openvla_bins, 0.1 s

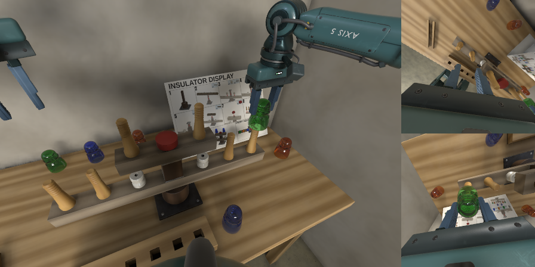R 169 -72 484, -1 76 65, -93 23 -28, 46. L -300 -46 291, 1 77 64, 70 -46 55, 34. Base. Head 0 40. Camera 532, 0 -76 -64

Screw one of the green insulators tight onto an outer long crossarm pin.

128 133 133 127 128 128 84 128 128 128 128 128 128 80 128 128 128 128 128
